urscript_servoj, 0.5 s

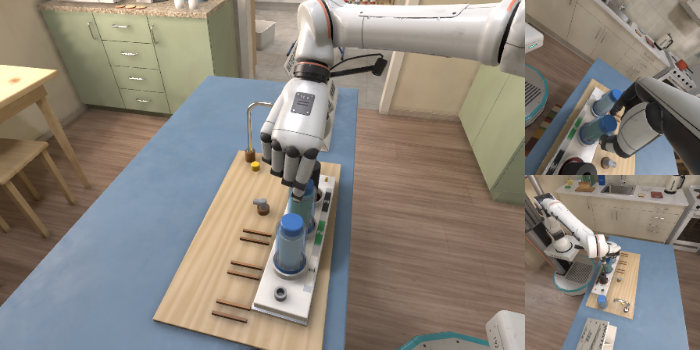R joints 29 30 69 -7 119 -156, 601 -166 180, 2 -1 -100, 7 100 -1, 31, tips 21 30 176, 21 103 178, 9 62 105, -14 57 93, -31 55 85. Torso joints 366. Base. Camera 543 294 606, 22 -72 -66, -96 -28 -2
servoj([0.5002, 0.5201, 1.1961, -0.1186, 2.0772, -2.7249])
rq_move(198)
set_thumb([0.021, 0.030, 0.176])
set_index([0.021, 0.103, 0.178])
set_middle([0.009, 0.062, 0.105])
set_ring([-0.014, 0.057, 0.093])
set_little([-0.031, 0.055, 0.085])
set_torso([0.366])
set_base([0.000, 0.000, 0.0000])

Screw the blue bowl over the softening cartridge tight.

servoj([0.4979, 0.5304, 1.1844, -0.1314, 2.0950, -2.7220])
rq_move(212)
set_thumb([0.021, 0.035, 0.176])
set_index([0.021, 0.097, 0.178])
set_middle([0.009, 0.062, 0.106])
set_little([-0.030, 0.056, 0.084])
